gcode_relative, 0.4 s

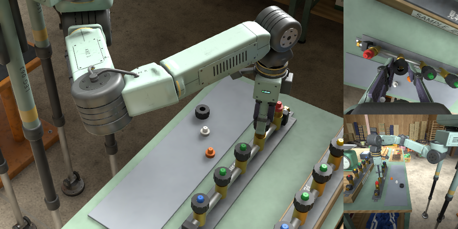R 671 71 109, 0 0 -100, 33 -94 0, 33. Camera 985 -719 916, -42 59 -69, 82 58 0

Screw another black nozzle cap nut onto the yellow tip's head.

G91 G1 X0.2 Y0.1 Z-11.7 A-0.1 B0.0 C-0.5 S27.1
